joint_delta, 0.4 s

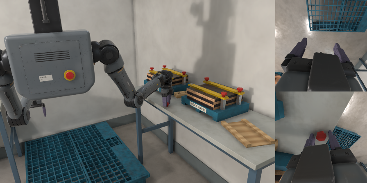R joints 10 20 51 82 19 -105 69, 304 -685 874, 0 0 -100, -63 78 0, 48. L joints 16 -1 -5 86 3 -102 2, 525 214 848, 0 0 -100, 0 -100 0, 94. Torso joints 483. Base. Camera -1043 -69 1501, 90 -27 -34, -30 -95 -5

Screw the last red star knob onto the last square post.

R500499501498498503496475 B500500500
